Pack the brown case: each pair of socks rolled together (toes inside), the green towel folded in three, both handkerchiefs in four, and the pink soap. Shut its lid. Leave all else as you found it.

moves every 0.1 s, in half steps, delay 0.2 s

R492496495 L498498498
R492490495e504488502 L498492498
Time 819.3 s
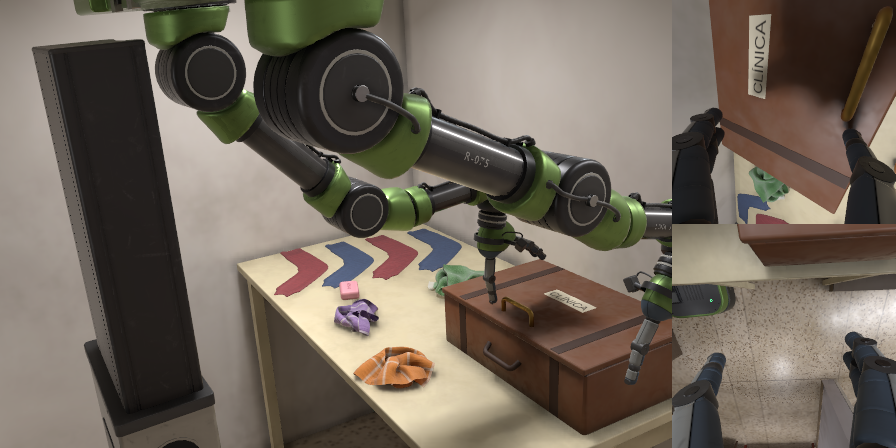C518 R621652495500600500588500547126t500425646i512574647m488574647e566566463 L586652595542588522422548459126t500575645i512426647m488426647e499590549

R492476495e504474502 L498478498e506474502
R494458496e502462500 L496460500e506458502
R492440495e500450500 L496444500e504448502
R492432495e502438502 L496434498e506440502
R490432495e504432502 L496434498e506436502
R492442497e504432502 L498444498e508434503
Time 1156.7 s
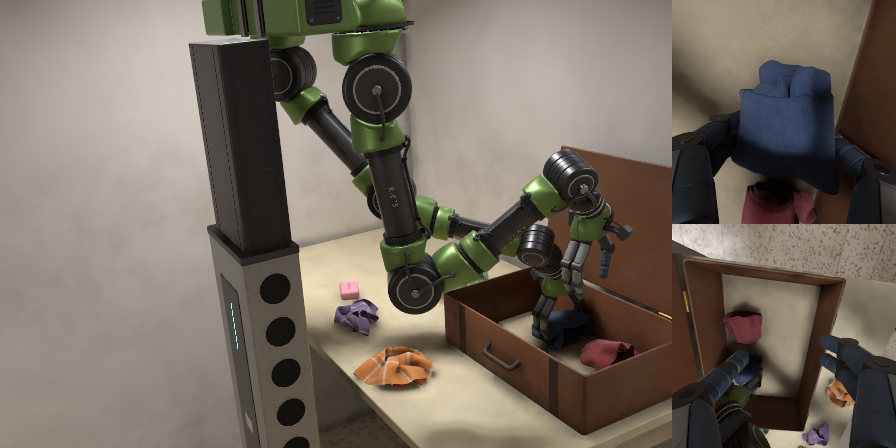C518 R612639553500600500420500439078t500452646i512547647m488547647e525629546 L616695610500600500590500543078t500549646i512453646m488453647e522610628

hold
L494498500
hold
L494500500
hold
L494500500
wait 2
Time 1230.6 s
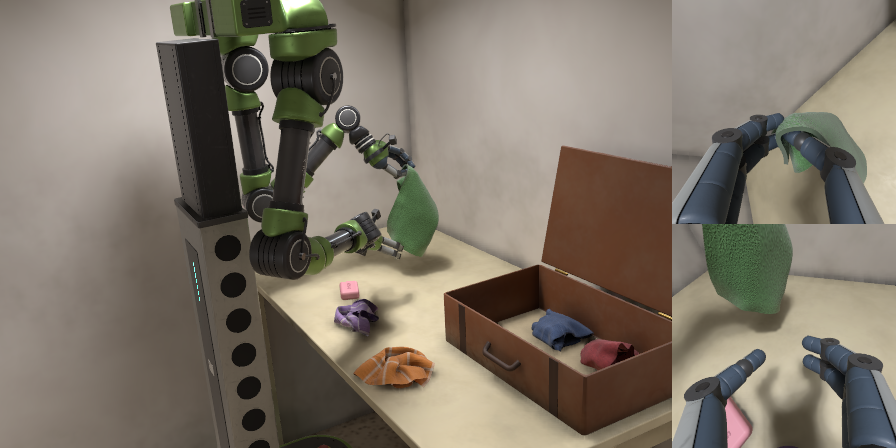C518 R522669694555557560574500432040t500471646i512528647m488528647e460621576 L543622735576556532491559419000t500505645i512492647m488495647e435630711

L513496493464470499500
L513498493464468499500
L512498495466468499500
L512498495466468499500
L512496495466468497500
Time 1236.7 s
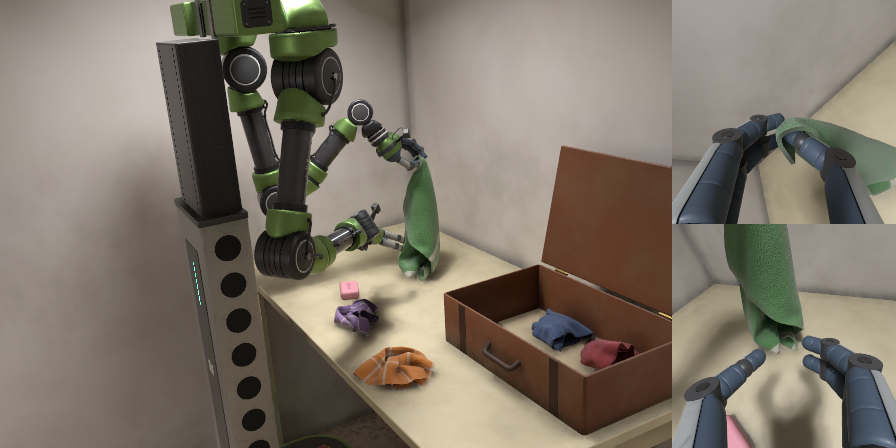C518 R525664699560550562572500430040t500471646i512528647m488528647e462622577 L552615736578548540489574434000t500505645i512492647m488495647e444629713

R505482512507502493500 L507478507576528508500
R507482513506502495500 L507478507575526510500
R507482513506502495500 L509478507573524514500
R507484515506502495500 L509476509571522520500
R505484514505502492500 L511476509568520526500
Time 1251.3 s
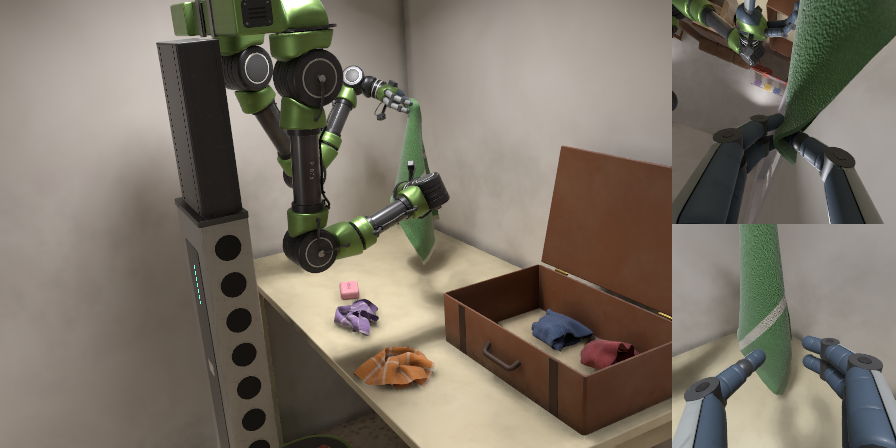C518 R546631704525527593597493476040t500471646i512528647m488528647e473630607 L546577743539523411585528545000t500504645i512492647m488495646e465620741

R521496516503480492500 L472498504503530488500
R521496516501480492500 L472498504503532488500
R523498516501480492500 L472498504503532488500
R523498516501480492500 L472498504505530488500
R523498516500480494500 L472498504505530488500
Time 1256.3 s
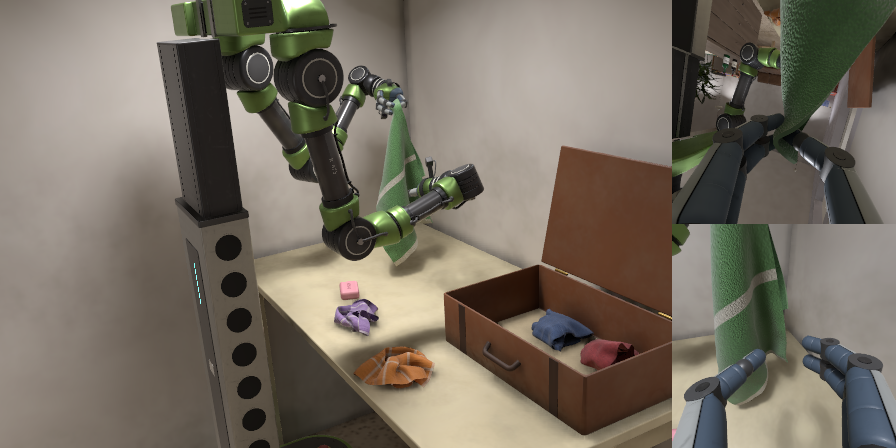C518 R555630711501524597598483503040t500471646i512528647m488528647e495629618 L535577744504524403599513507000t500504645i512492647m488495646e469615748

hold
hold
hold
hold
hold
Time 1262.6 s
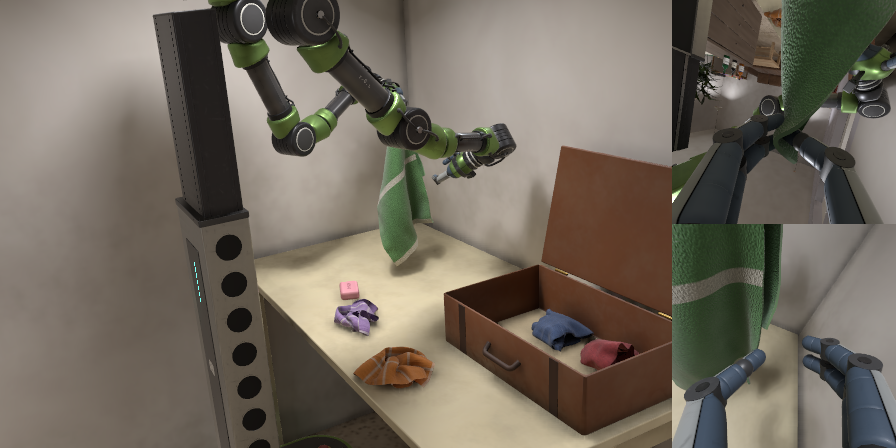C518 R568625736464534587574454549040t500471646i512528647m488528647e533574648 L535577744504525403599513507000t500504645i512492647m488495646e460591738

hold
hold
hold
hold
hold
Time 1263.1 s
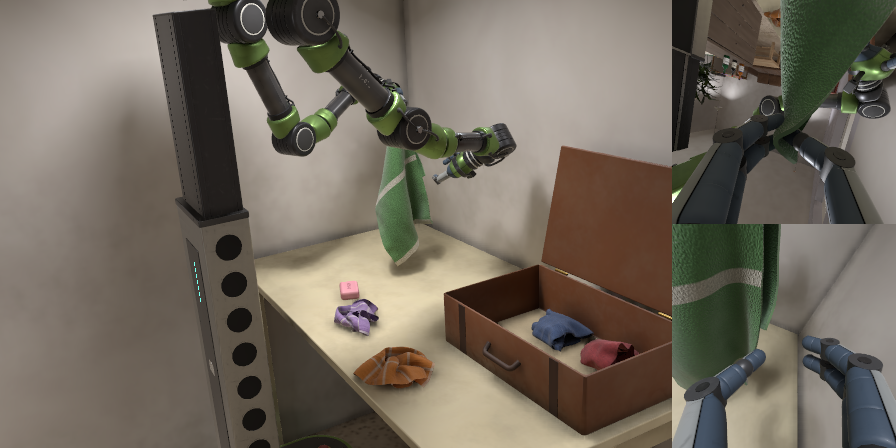C518 R569625737464534587574454549040t500471646i512528647m488528647e533574648 L535577744504525403599513507000t500504645i512492647m488495646e460591738

hold
hold
hold
hold
hold
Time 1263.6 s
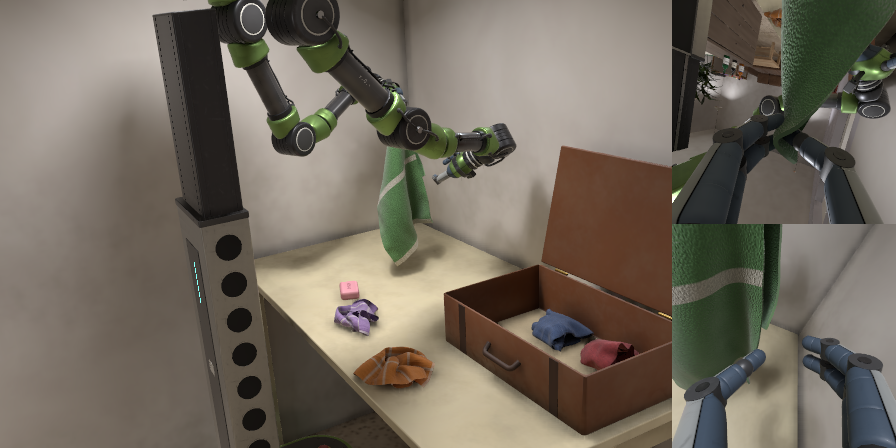C518 R568625737464534587574454549040t500471646i512528647m488528647e533574648 L535577744504525403599513507000t500504645i512492647m488495646e460591738

hold
hold
R491484507
R484472519502500502500
R478462526502500504500
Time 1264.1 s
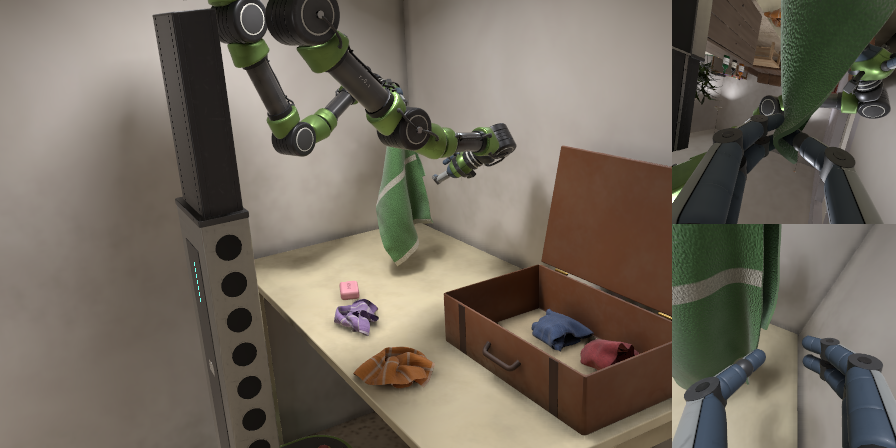C518 R568625737464534587574454549040t500471646i512528647m488528647e533574648 L535577744504525403599513507000t500504645i512492647m488495646e460591738

R475460530504502504500
R475460530503502506500
R478462528
R480470526
R480482522502500502500
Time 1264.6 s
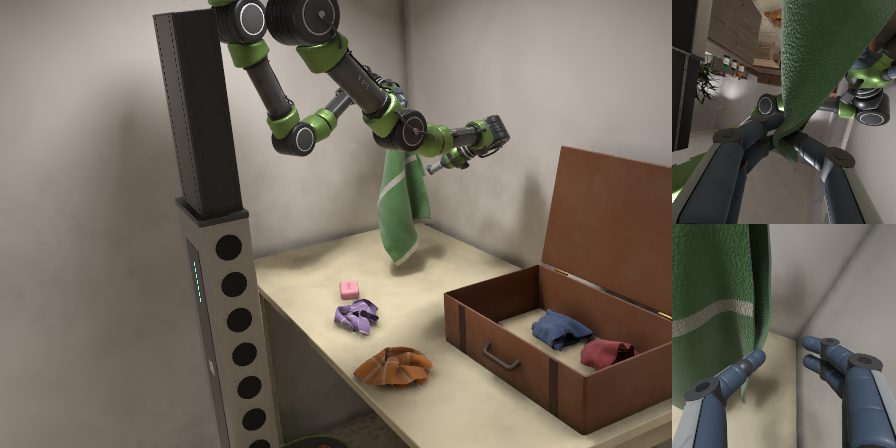C518 R564618743464532588576455547040t500471646i512528647m488528647e530575650 L535577744504525403599513507000t500504645i512492647m488495646e460591738

R480492520
R480496520
R480498520
R482498519
R487498511
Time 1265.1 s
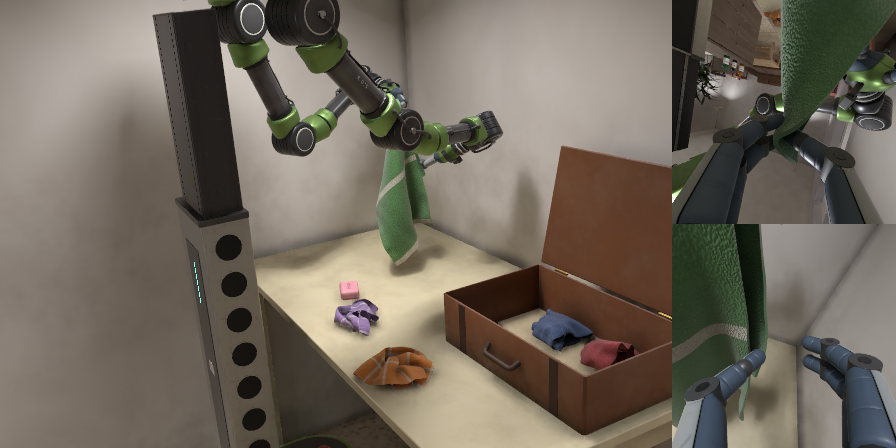C518 R560616748464531588576456547040t500471646i512528647m488528647e529575652 L535577744504525403599513507000t500504645i512492647m488495646e460591738

hold
R496498500
hold
hold
hold
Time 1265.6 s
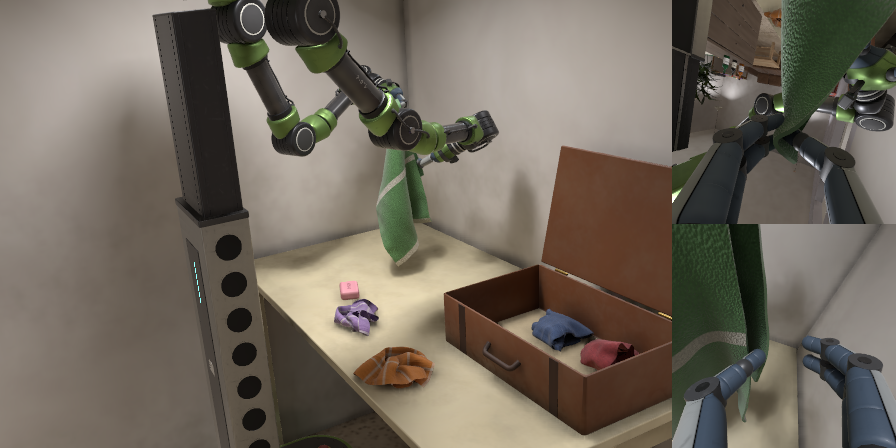C518 R559616750464531588576456547040t500471646i512528647m488528647e528575653 L535577744504525403599513507000t500504645i512492647m488495646e460591738

hold
hold
R497496494
hold
hold
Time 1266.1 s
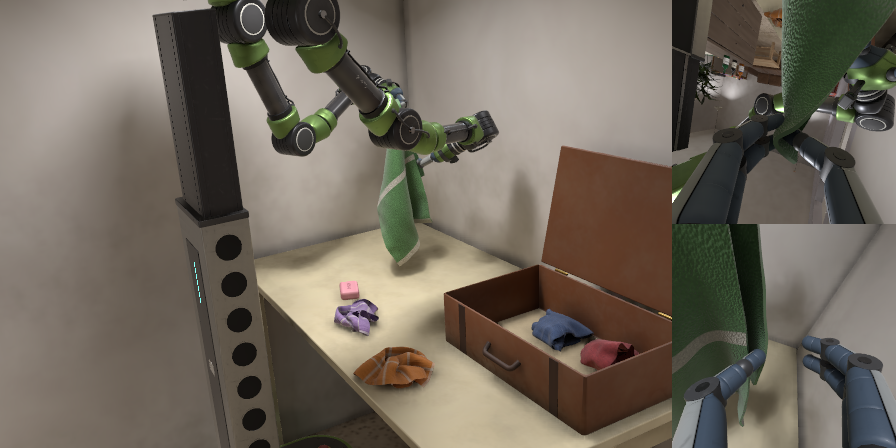C518 R559616750464531588576456547040t500471646i512528647m488528647e528575653 L535577744504525403599513507000t500504645i512492647m488495646e460591738

R498498496
hold
hold
hold
hold
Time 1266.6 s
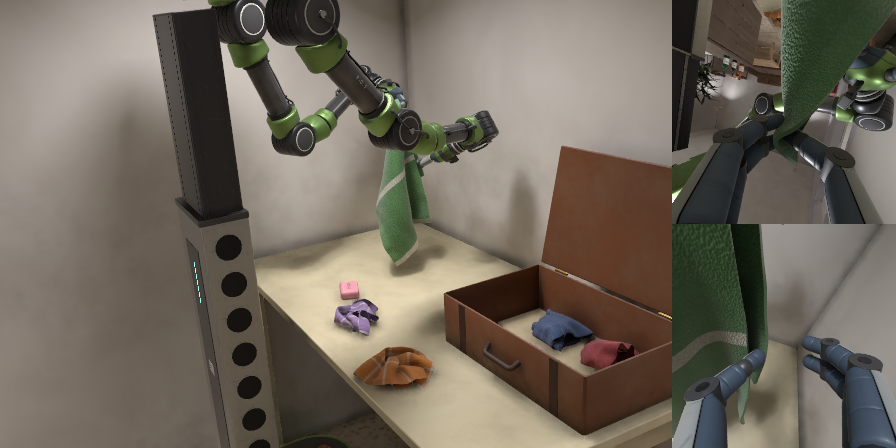C518 R559616750464531588576456547040t500471646i512528647m488528647e528575652 L535577744504525403599513507000t500504645i512492647m488495646e460591738

hold
hold
hold
hold
hold
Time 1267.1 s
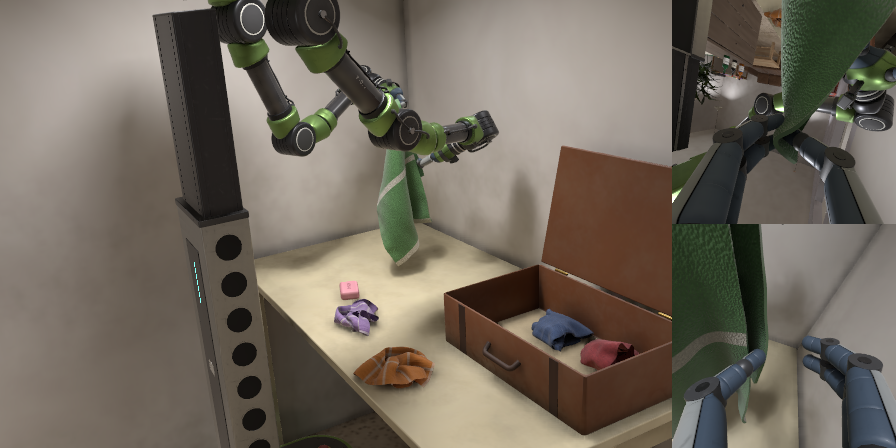C518 R559616750464531588576456547040t500471646i512528647m488528647e528575652 L535577744504525403599513507000t500504645i512492647m488495646e460591738

hold
hold
hold
hold
hold
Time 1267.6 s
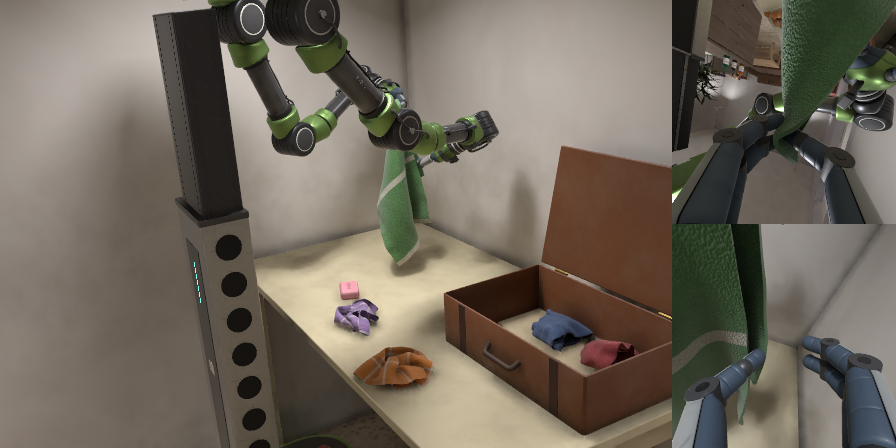C518 R559616750464531588576456547040t500471646i512528647m488528647e528575652 L535577744504525403599513507000t500504645i512492647m488495646e460591738

hold
hold
hold
R487502507
R479506516
R468510521
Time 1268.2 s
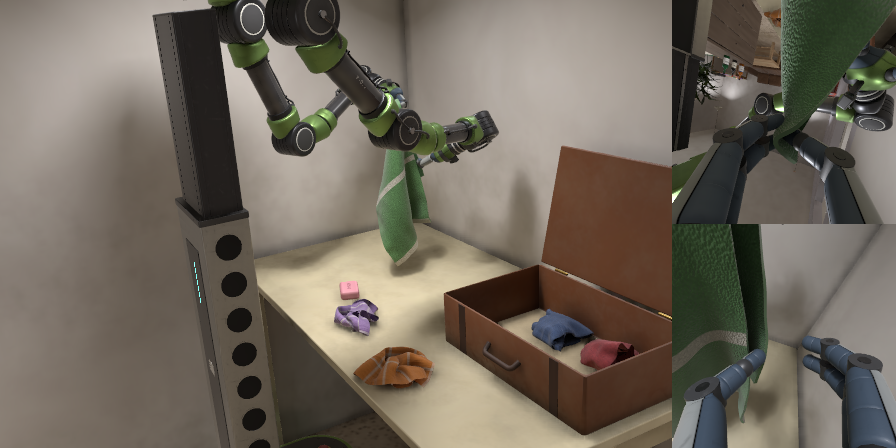C518 R559616750464531588576456547040t500471646i512528647m488528647e528575653 L535577744504525403599513507000t500504645i512492647m488495646e460591738

R468514521
R468514519
R472514518
R481508510
hold
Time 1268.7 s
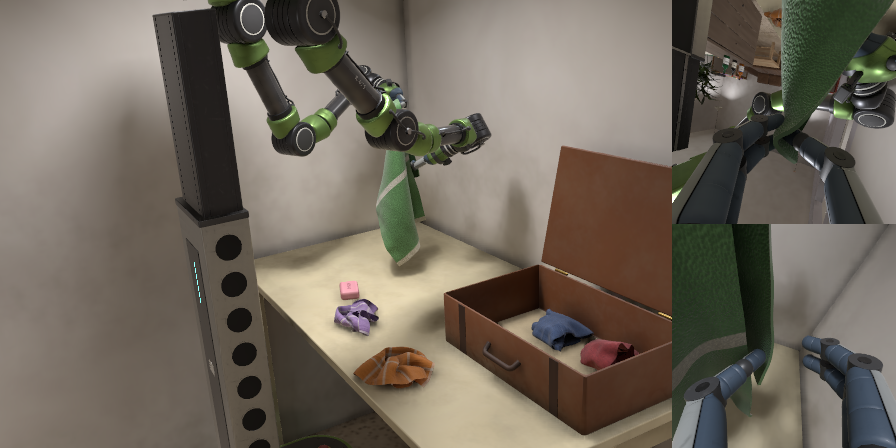C518 R553618754464531588576456547040t500471646i512528647m488528647e525576655 L535577744504525403599513507000t500504645i512492647m488495646e460591738

hold
hold
hold
hold
hold
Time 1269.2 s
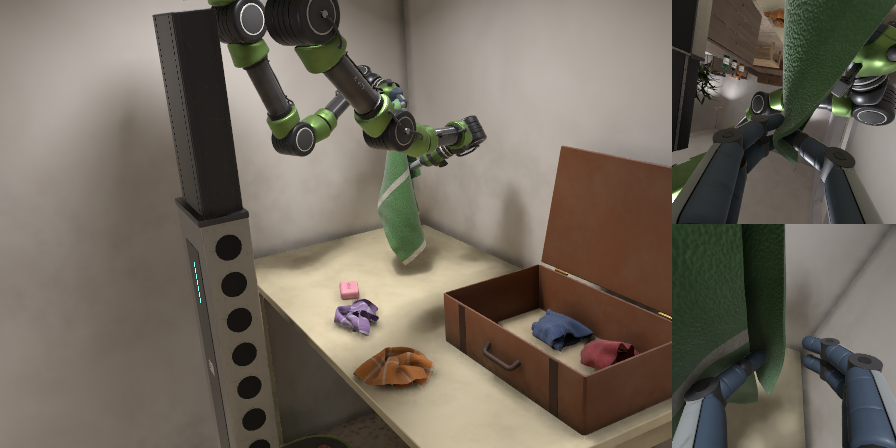C518 R552619756464531588576456547040t500471646i512528647m488528647e525576655 L535577744504525403599513507000t500504645i512492647m488495646e460591738

hold
hold
hold
hold
hold
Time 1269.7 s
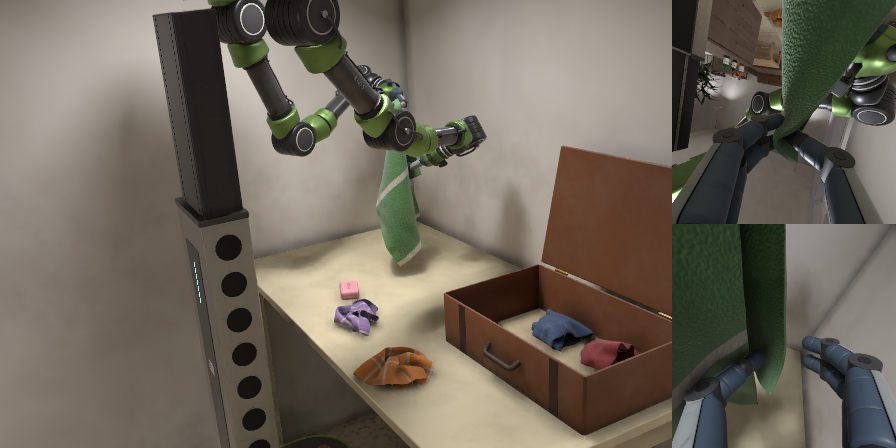C518 R552619756464531588576456547040t500471646i512528647m488528647e525576655 L535577744504525403599513507000t500504645i512492647m488495646e460591738

hold
hold
hold
hold
hold
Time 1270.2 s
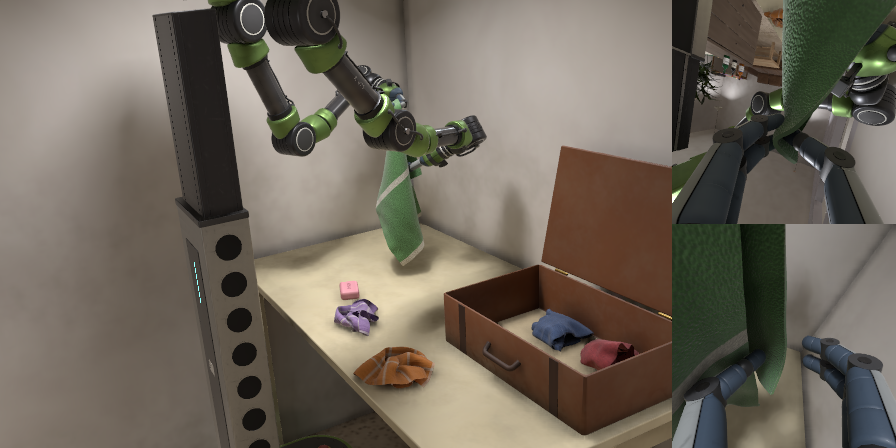C518 R552619756464531588576456547040t500471646i512528647m488528647e525576655 L535577744504525403599513507000t500504645i512492647m488495646e460591738

hold
hold
hold
hold
hold
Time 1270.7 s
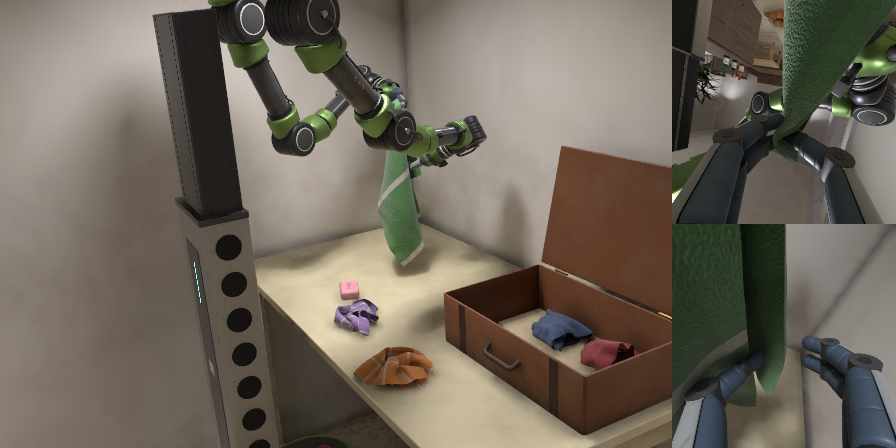C518 R552619756464531588576456547040t500471646i512528647m488528647e525576655 L535577744504525403599513507000t500504645i512492647m488495646e460591738

hold
hold
hold
hold
hold
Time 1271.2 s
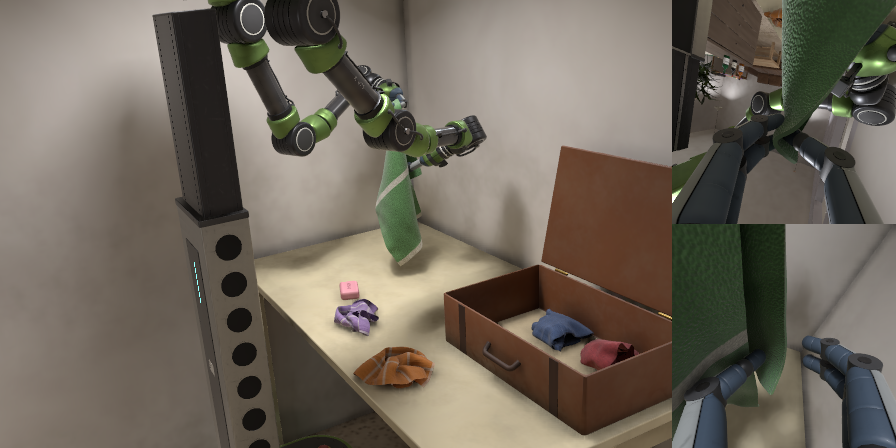C518 R552619756464531588576456547040t500471646i512528647m488528647e525576655 L535577744504525403599513507000t500504645i512492647m488495646e460591738

hold
hold
hold
hold
hold
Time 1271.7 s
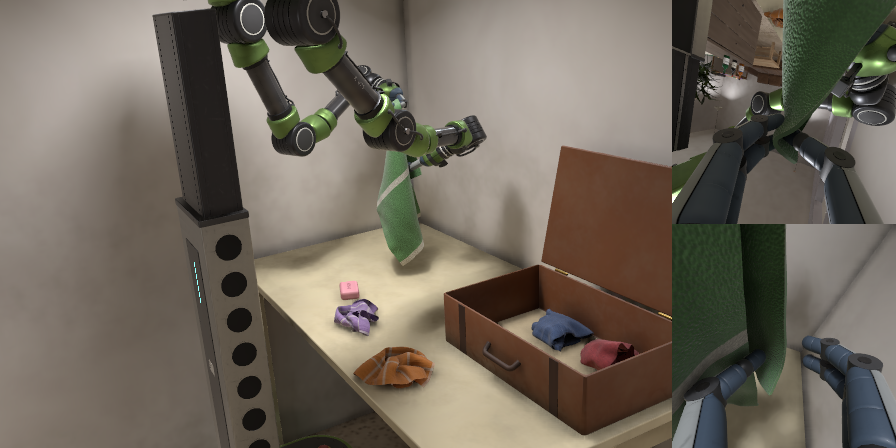C518 R552619756464531588576456547040t500471646i512528647m488528647e525576655 L535577744504525403599513507000t500504645i512492647m488495646e460591738

hold
hold
hold
hold
hold
hold
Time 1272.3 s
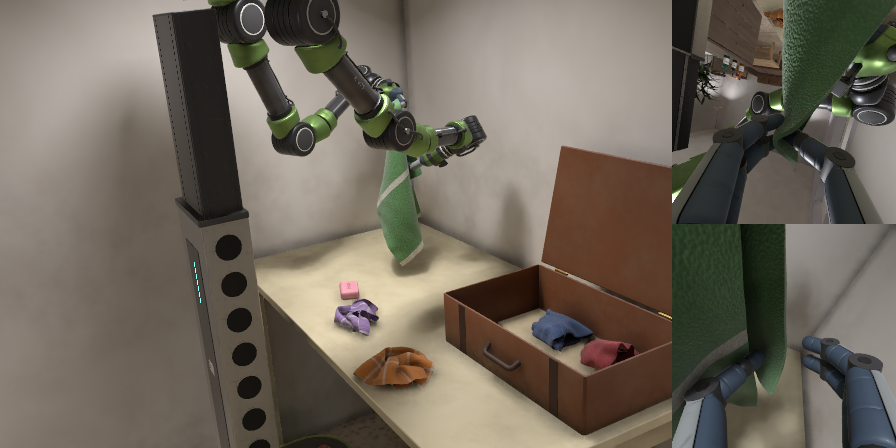C518 R552619756464531588576456547040t500471646i512528647m488528647e525576655 L535577744504525403599513507000t500504645i512492647m488495646e460591738

hold
hold
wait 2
R498502500 L500498496496506500500
R500506502 L500498496494512500500
R500510504 L502498494492516501500
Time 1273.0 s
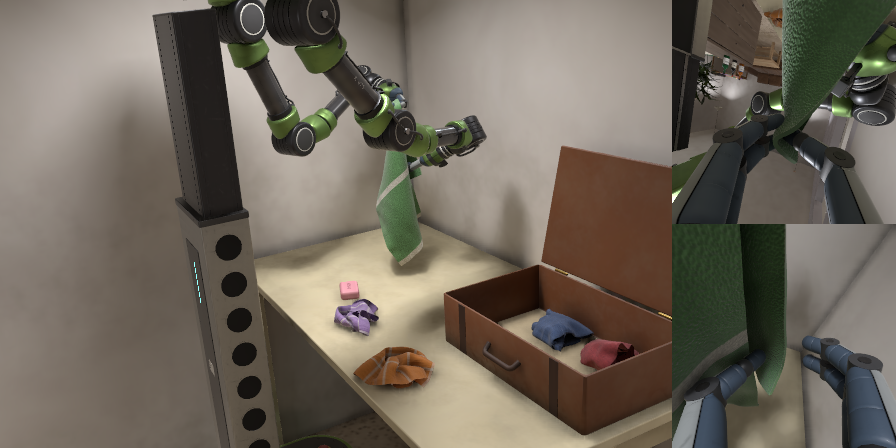C518 R552619756464531588576456547040t500471646i512528647m488528647e525576655 L535577744504525403599513507000t500504645i512492647m488495646e460591738

R502510504 L502500494490518501500
R500510504 L502498494490518501500
R500510504 L500498494490518501500
R500510506 L501498492490518501500
R500510504 L501498492490518499500
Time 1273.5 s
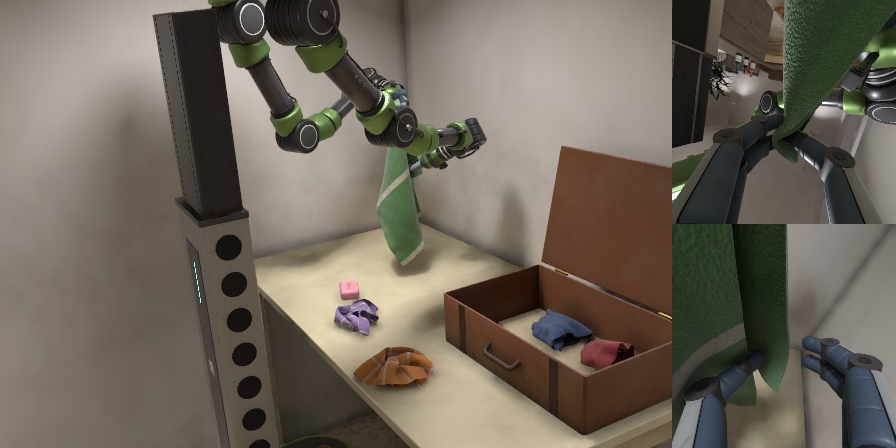C518 R552621757464531588576456547040t500471646i512528647m488528647e526574657 L536577744494519402599514496000t500504644i512492647m488495646e463589740

R500510504 L500498494490518499500
R502510504 L500498494492518501500
L500498494494512501500
hold
hold
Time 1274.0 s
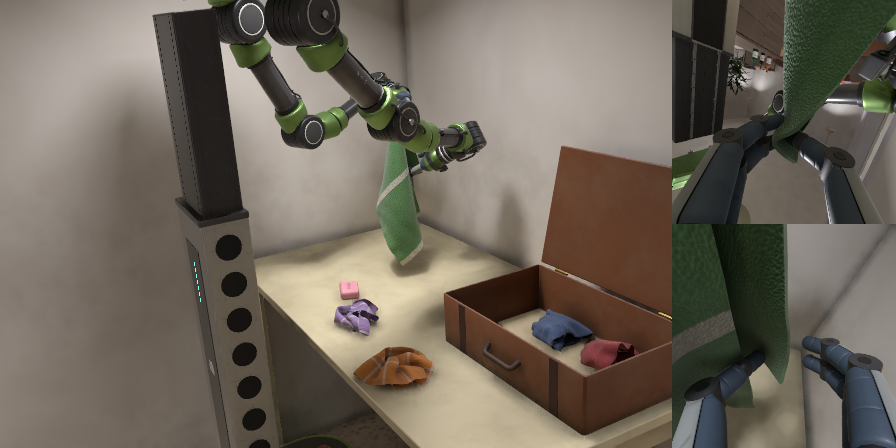C518 R552624759464531588576456547040t500471646i512528647m488528647e528571659 L536577743481512402598514483000t500504644i512492647m488495646e467587743

hold
hold
hold
hold
hold
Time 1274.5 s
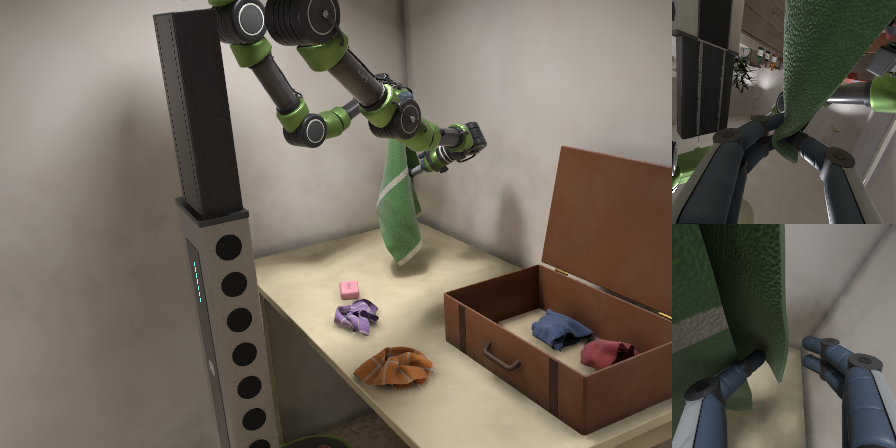C518 R553624759464531588576456547040t500471646i512528647m488528647e529570660 L536576743479510403597514480000t500504644i512492647m488495646e468587743

hold
hold
hold
hold
hold
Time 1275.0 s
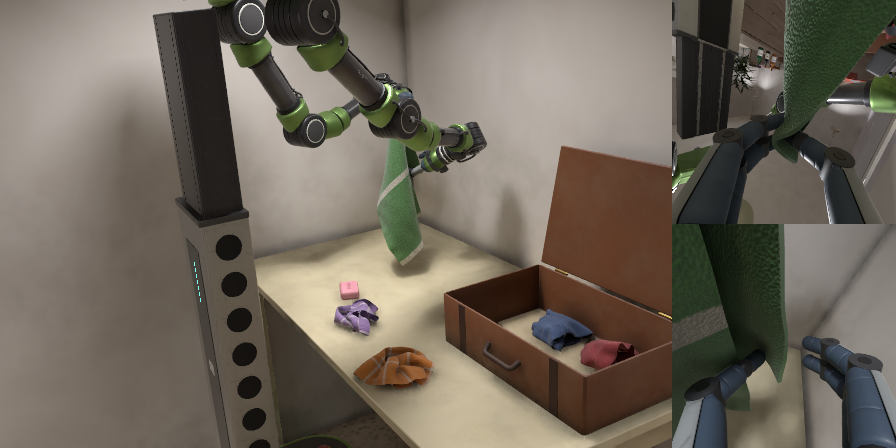C518 R553624759464531588576456547040t500471646i512528647m488528647e529570660 L536577743479510403597514480000t500504644i512492647m488495646e468587743

hold
hold
hold
hold
hold
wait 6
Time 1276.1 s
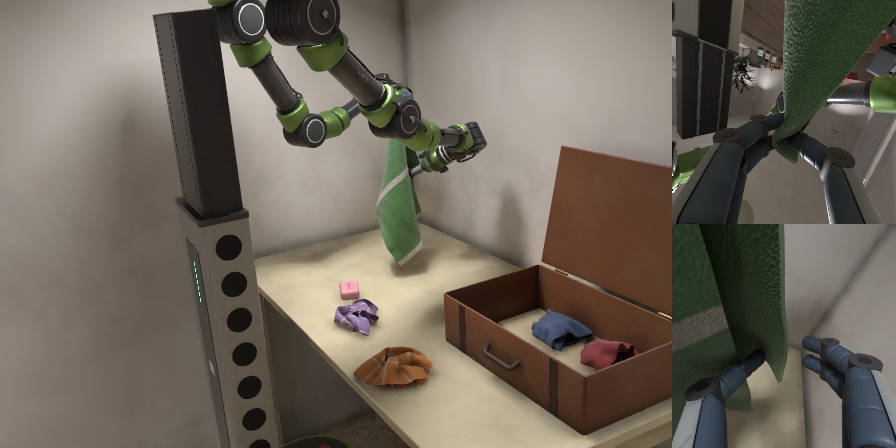C518 R553624759464531588576456547040t500471646i512528647m488528647e529570660 L536576743479510403597514480000t500504644i512492647m488495646e468587743

Rt500501500i500499500m500499500
R496498496t500505500i500495500m500495500
R494498498i500495500m500495500
R492498497t500505500i500495500m500495500
R492498497t500505500i500495500m500495500
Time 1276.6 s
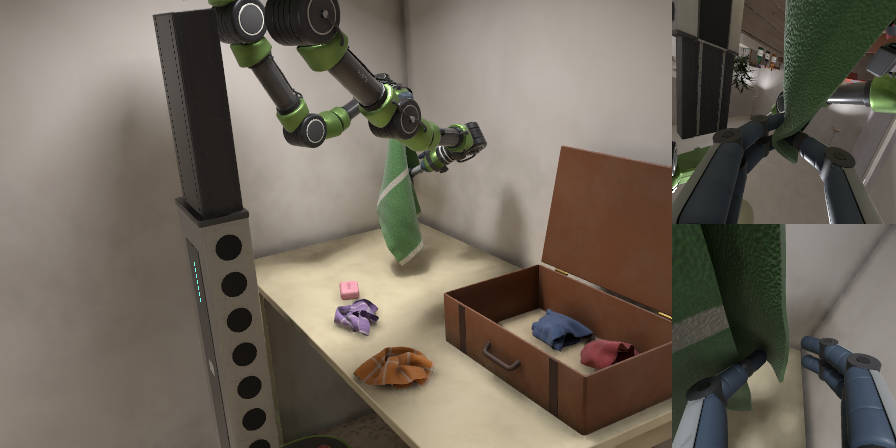C518 R553625759464531588576456547033t500475646i512525647m488525647e529570660 L536576743479510403597514480000t500504644i512492647m488495646e468587743

Rt500505500i500495500m500495500
R492500495t500505500i500495500m500495500
Rt500505500i500495500m500495500
R492500495t500505500i500495500m500495500
Rt500505500i500495500m500495500
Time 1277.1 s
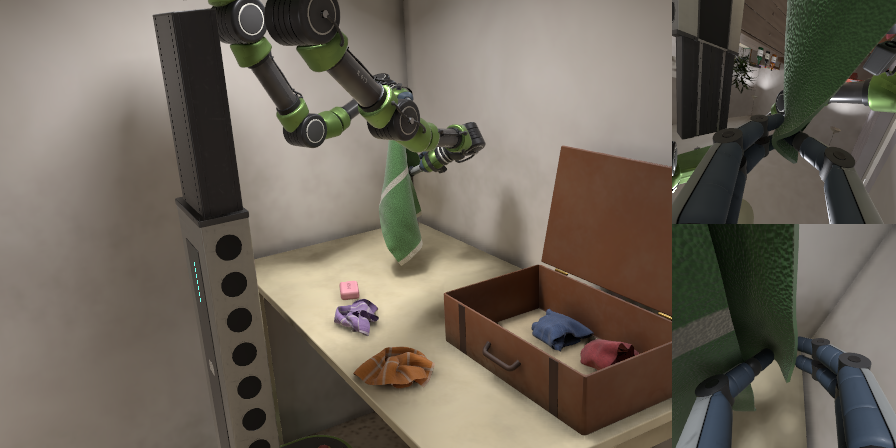C518 R552625759464531588576456547019t500482646i512518647m488518647e528571659 L536576743479510403597514480000t500504644i512492647m488495646e468587743

R492500497t500505500i500495500m500495500
Rt500505500i500495500m500495500
R492498497t500505500i500495500m500494500
R492498497t500505500i500495500m500494500
Rt500505500i500494500m500494500
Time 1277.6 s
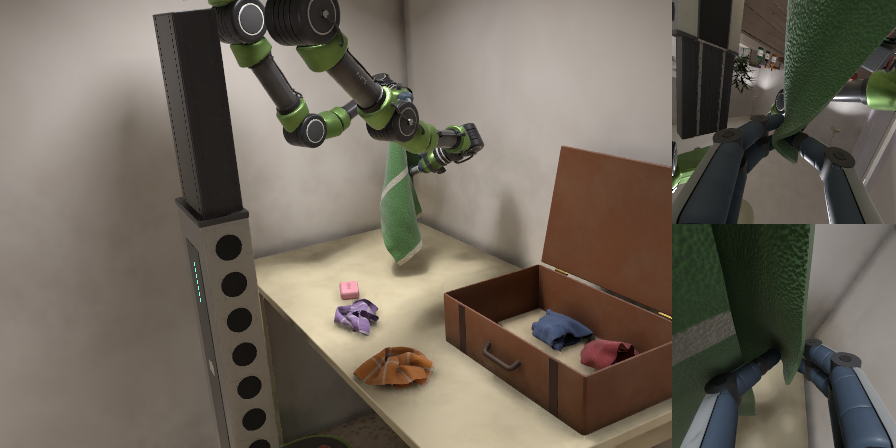C518 R551625759464531588576456547005t500489646i512511647m488511647e527571659 L536576743479510403597514480000t500504644i512492647m488495646e468587743

Rt500506499i500494499m500493499
R496498496t500502499i500493499m500492499
Ri500492499m500496499
Rm500497498
Rt500513495i500492496m500490496
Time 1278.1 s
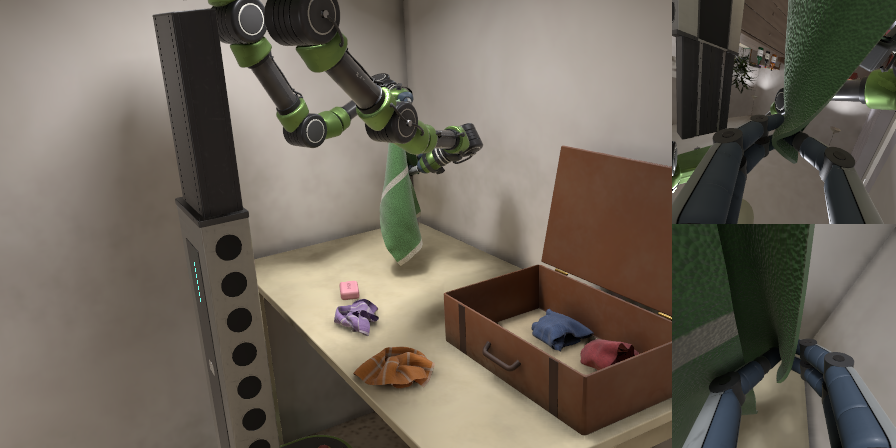C518 R550625759464531588576456547002t500488647i512507648m488507649e527572659 L536577743479510403597514480000t500504644i512492647m488495646e468587743

Rt500521490i500487492m500484492
Rt500526486i500483490m500479490
hold
hold
hold
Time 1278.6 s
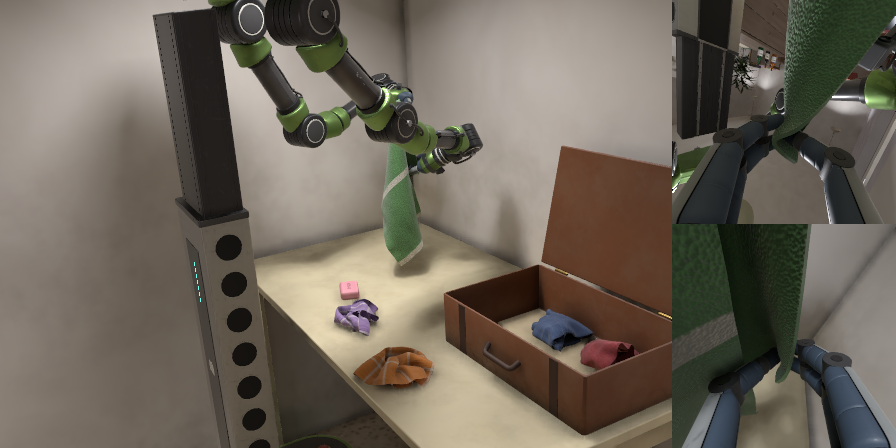C518 R550625759464531588576456547000t500490646i512506647m488507648e527572659 L536576743479510403597514480000t500504644i512492647m488495646e468587743

hold
hold
Rt500523488
hold
hold
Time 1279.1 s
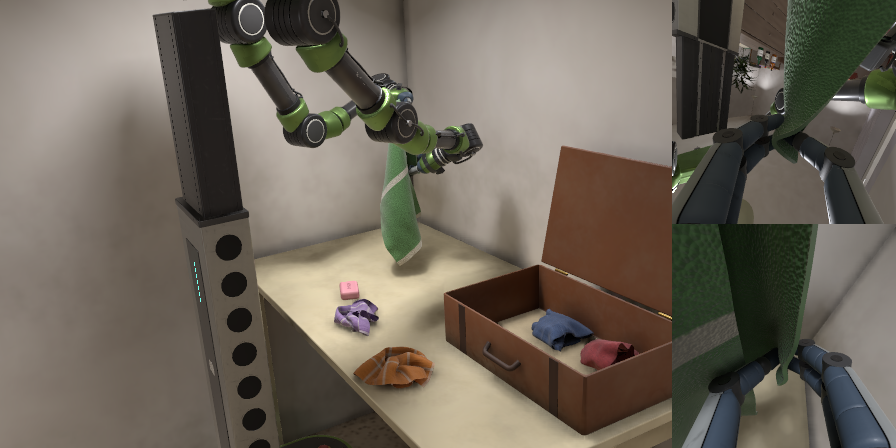C518 R550625759464531588576456547000t500491645i512506647m488507648e527572659 L536576743479510403597514480000t500504644i512492647m488495646e468587743

hold
hold
hold
hold
hold
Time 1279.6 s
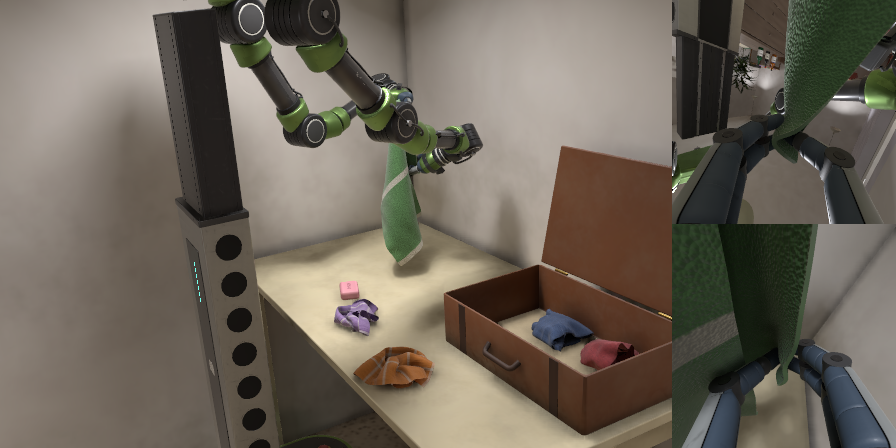C518 R550625759464531588576456547000t500491645i512506647m488507648e527572659 L536577743479510403597514480000t500504644i512492647m488495646e468587743

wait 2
R500498494 L498500498502500500500
R507500485498502496500 L502502500510492499500
R518504471497506490500 L504504502522480498500
R525506462495508486500 L506506502532472497500
R528506458495510486500 L506508502537468495500
R528502458493510485500 L506508502537468493500
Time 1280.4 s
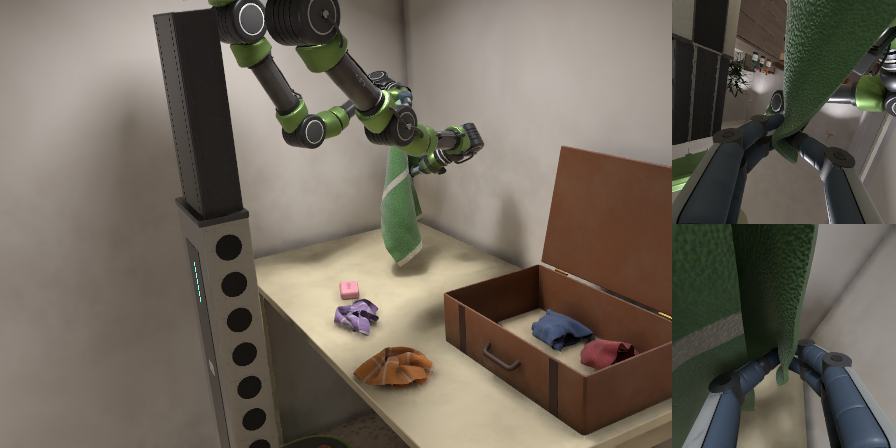C518 R552626757466533588576454546000t500491645i512506647m488507648e526574657 L537577744485517403598514487000t500504644i512492647m488495646e467587743

R528502458493510485500 L506508502537468493500
R528502458493510483500 L506508504537468493500
R528500458495510484500 L508510505537470493500
R525498460495510484500 L508508505535470493500
R523496460495510486500 L508510503533472495500
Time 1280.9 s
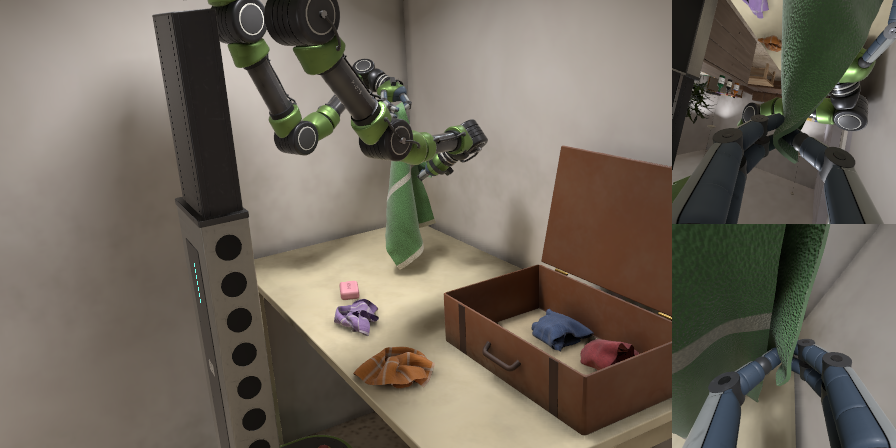C518 R559627749478541589573447543000t500491645i512506647m488507648e521581648 L539580745509544411598510515000t500504644i512492647m488495647e460591737

R521494462495510486500 L506508502533472495500
R521492462493510485500 L506510502531474495500
R519492463493510485500 L506510502531474495500
R519490463493510485500 L508510503529476494500
R519490465495508486500 L508510503528478496500
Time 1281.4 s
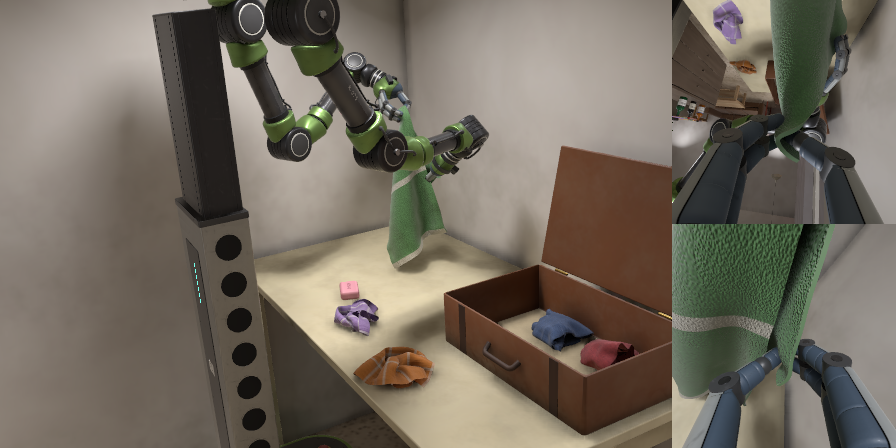C518 R564627741488546588570441540000t500492645i512506647m488507648e517586643 L541583747527562426594500535000t500504644i512492647m488495647e456594731

R519486467495508484500 L508510503528478496500
R517486467495510484500 L508510501528480496500
R515486467493510483500 L508510503526480496500
R515488467493510485500 L508510503526482496500
R515486467493510485500 L508510503526482496500
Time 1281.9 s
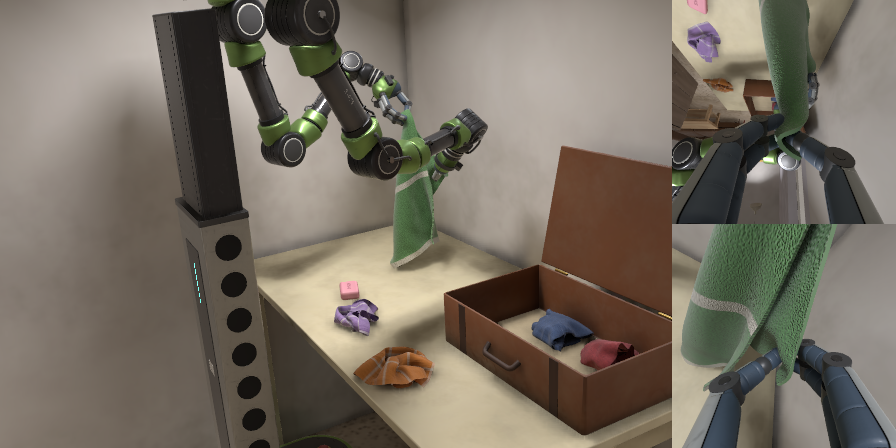C518 R568625735498550587566436538000t500492645i512506647m488507648e514588639 L543586748538573443588491547000t500504644i512492647m488495647e452596727

R515486469495510486500 L510510503526484498500
R515486469495510486500 L510512503526484498500
R514486471495510484500 L510510503528486498500
R514486471493510483500 L508512503528488498500
R512484471493510483500 L508510503528488498500
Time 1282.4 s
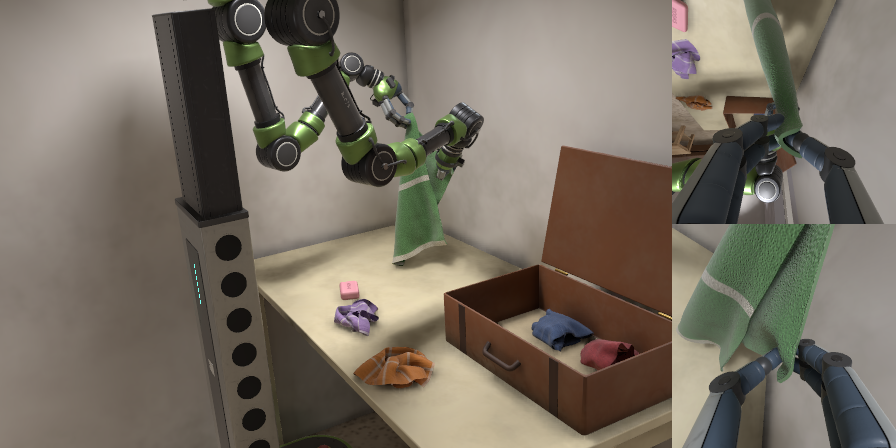C518 R572622729510553584561430537000t500492645i512506647m488507648e510591634 L546589750545582464581479555000t500504644i512492647m488495647e448597721

R512482473493510485500 L508510503526488498500
R510482473495510486500 L508512503526490498500
R510480475495510486500 L510512503526490500500
R508478475495510486500 L510512505528492500500
R508478477493510483500 L510512505528492500500
